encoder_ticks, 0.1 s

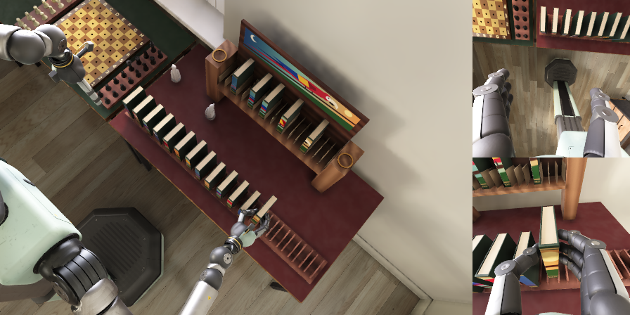R joints -29 63 2 110 1 -19 153, 569 -470 180, 91 0 -42, 0 -100 0, 19, tips 0 -21 145, 23 17 147, 0 16 146, -23 16 146. L joints 153 34 -123 114 -77 49 -110, 434 188 508, 0 0 -100, 0 -100 0, 126, tips 0 76 145, 23 -74 147, 0 -74 147, -23 -74 147. Torso joints 819. Base. Camera 302 -487 1552, 26 16 -95, 67 -74 6
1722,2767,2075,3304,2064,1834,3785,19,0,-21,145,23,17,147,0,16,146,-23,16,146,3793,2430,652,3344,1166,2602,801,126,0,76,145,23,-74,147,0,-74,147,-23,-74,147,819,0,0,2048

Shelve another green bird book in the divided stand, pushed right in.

1835,2793,2053,3289,1983,1798,3837,5,0,5,133,23,3,142,0,2,142,-23,4,142,3794,2428,651,3342,1165,2603,799,126,0,76,145,23,-74,147,0,-74,147,-23,-74,147,818,0,0,2048
